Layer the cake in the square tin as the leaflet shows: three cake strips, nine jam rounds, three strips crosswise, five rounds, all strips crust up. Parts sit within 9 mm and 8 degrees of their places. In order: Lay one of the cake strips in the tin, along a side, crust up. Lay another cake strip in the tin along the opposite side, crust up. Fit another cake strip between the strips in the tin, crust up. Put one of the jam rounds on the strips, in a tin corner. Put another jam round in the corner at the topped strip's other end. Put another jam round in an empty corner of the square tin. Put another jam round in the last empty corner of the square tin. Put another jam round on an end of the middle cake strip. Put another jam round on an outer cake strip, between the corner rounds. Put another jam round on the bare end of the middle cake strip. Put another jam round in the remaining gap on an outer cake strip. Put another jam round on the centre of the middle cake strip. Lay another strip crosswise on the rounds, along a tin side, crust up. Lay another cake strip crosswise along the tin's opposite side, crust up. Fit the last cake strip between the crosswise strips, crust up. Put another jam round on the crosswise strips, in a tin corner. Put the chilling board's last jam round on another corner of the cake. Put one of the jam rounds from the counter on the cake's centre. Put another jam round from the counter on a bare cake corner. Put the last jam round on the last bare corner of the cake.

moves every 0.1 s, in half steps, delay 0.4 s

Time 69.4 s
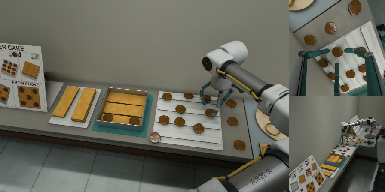C550 R569691389500600500407500464059t500464699i531518699m469518700e584603299

Ri496498499m504497499
R498500499t500504499i494496499m506496499
R499498502t500504500i497498500m503498500
Rt500504501i497498501m503498501
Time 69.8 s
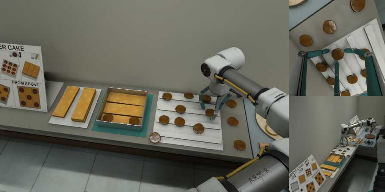C550 R569698389500600499407500464059t500464699i531518699m469518700e584605300

R498494501t500504501i497498501m503499501
Rt500504500i496498500m503499500
R498492499t500504498i495497498m505497498
R498492499m506497498
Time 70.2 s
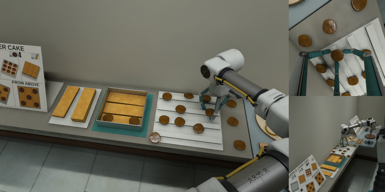C550 R569699389500600499407500464048t500469699i526515699m474514699e584606300

R498486499t500503499
R497482497m504497499
hold
hold
